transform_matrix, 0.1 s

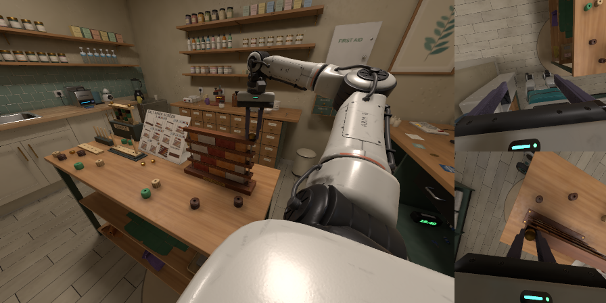R 282 -640 286, 0 0 -100, 96 30 1, 29. L 363 85 492, 0 0 -100, 0 -100 0, 128. Base. Head -63 29. Camera 112 -81 526, 40 -78 -48, -89 -45 0
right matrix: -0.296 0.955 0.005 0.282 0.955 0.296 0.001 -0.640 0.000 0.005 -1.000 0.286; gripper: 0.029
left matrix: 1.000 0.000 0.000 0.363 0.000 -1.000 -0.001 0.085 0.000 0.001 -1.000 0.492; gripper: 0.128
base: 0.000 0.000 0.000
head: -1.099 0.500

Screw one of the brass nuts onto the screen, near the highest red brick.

right matrix: 0.170 0.985 0.005 0.282 0.985 -0.170 -0.001 -0.640 0.000 0.005 -1.000 0.286; gripper: 0.000
left matrix: 1.000 0.000 0.000 0.363 0.000 -1.000 0.000 0.085 0.000 0.000 -1.000 0.492
